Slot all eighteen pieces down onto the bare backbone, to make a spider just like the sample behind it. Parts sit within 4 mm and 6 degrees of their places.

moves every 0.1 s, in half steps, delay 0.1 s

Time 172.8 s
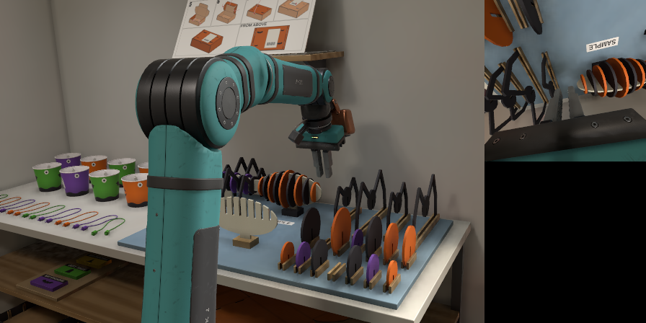C513 R550584561513597522416499554013

R555518496
R528520498
R511518498
R503514498499500498500
hold
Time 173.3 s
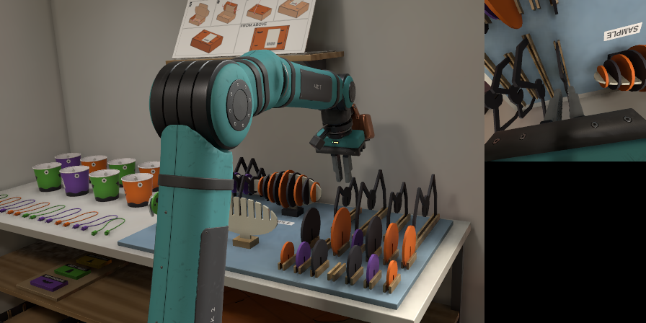C513 R559588560514597522416499554013

hold
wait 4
R497498499
hold
hold
hold
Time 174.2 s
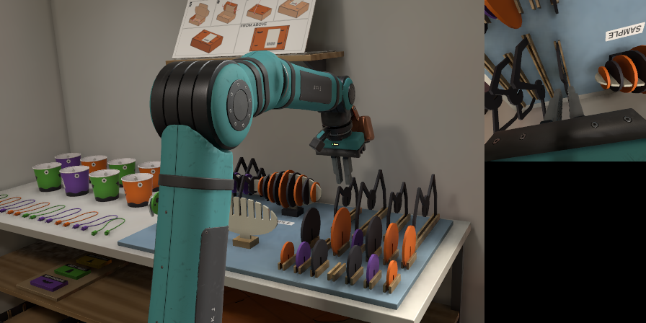C513 R559589560514597522416500554013

hold
R499508498500500500505
R499520498
R499538498
R499550498
R499548498
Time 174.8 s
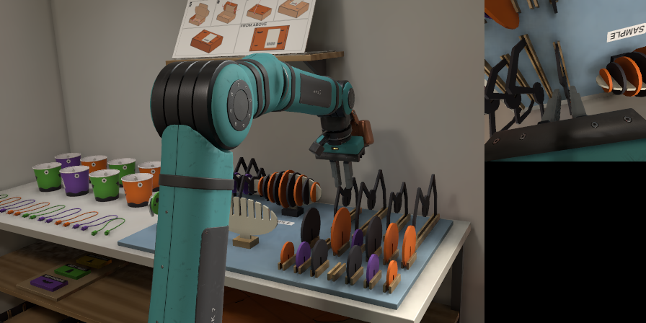C513 R559592560514597522416500554018

R499536498
R501522497
R501508497
hold
hold
